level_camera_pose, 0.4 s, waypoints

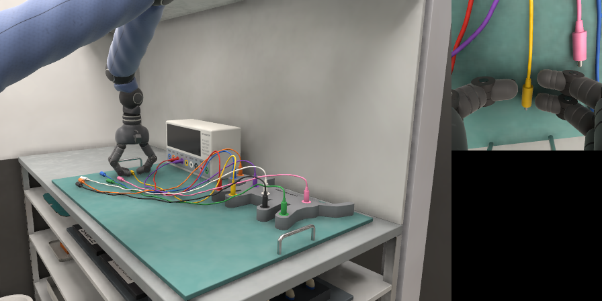R -316 323 1221, -4 100 7, -91 0 -42, 20, tips 0 -22 158, 15 21 160, -15 21 160. Base. Camera 1230, 0 19 98, 100 0 0
R421581555496600507409500458020t500500500i500500500m500500500 B500500500

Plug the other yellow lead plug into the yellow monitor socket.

R421581555497600507409500458021m500501500
